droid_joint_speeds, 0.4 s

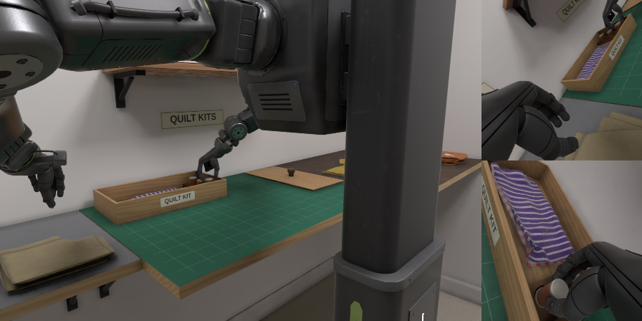R joints 78 37 -109 89 55 -32 40, 568 -110 62, -1 0 -100, 83 55 -1, 21, tips 13 22 104, 20 54 105, 5 56 105, -9 35 47, -18 35 43. L joints 103 110 -127 116 119 -24 -55, 383 399 151, 25 -15 -96, -81 50 -30, 22, tips 13 -22 104, 18 -56 105, 3 -57 105, -10 -57 102, -24 -59 92. Torso joints 776. Base. Camera -329 532 336, 74 -65 -19, -66 -75 -2

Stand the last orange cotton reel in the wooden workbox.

[-0.01, -0.03, -0.06, -0.05, -0.03, 0.06, 0.05, 0.93, 0.000, 0.000, 0.000, 0.000, 0.000, 0.000, 0.000, 0.000, 0.000, 0.000, 0.000, 0.000, 0.000, 0.000, 0.000, 0.00, 0.00, 0.01, 0.00, -0.01, 0.00, 0.01, 0.72, 0.000, 0.000, 0.000, 0.000, 0.000, 0.000, 0.000, 0.000, 0.000, 0.000, 0.000, 0.000, 0.000, 0.000, 0.000, -0.002, 0.000, 0.000, 0.000]
